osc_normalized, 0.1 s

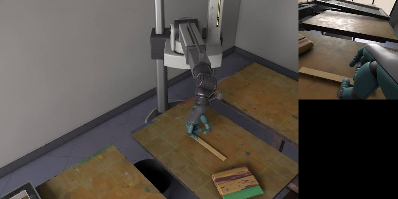R 819 80 961, 41 32 -85, 61 -79 0, 15, tips 17 24 104, 17 71 105, 6 37 87, -9 31 78, -18 32 70. Camera 1698 13 1864, -77 -12 -62, -11 99 -5

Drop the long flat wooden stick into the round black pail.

[0.009, 0.020, -0.027, -0.007, 0.016, 0.019, 0.68, 0.000, 0.000, 0.000, 0.000, 0.000, 0.000, 0.000, 0.000, 0.000, 0.000, 0.000, 0.000, 0.000, 0.000, 0.000]
